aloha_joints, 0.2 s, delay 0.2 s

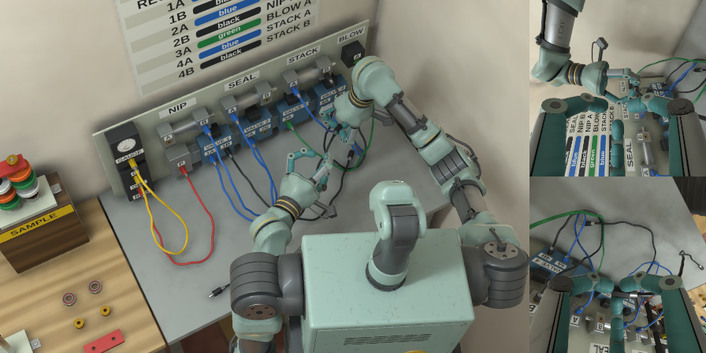R joints 58 6 -43 83 103 -136 -24, 563 -4 252, 8 24 -97, -61 78 14, 14, tips 0 -15 130, 12 5 131, -15 7 131. L joints -8 3 -10 136 49 -50 13, 452 50 309, 83 -56 -1, -26 -36 -90, 29, tips 0 22 132, 20 -12 133, -20 -11 133. Torso joints 509. Base. Camera -454 222 1761, 51 -2 -86, -5 -100 -1
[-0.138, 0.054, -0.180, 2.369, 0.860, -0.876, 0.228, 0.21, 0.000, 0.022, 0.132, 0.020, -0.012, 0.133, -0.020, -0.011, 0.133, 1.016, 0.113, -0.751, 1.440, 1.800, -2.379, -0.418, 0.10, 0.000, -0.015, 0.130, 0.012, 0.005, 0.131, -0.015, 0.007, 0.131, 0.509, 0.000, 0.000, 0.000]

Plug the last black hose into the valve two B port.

[-0.129, 0.046, -0.185, 2.359, 0.853, -0.881, 0.227, 0.21, 0.000, 0.023, 0.133, 0.020, -0.012, 0.133, -0.020, -0.011, 0.133, 1.014, 0.114, -0.740, 1.427, 1.794, -2.374, -0.437, 0.00, 0.000, -0.013, 0.129, 0.001, 0.007, 0.125, -0.003, 0.001, 0.122, 0.509, 0.016, -0.021, 0.000]
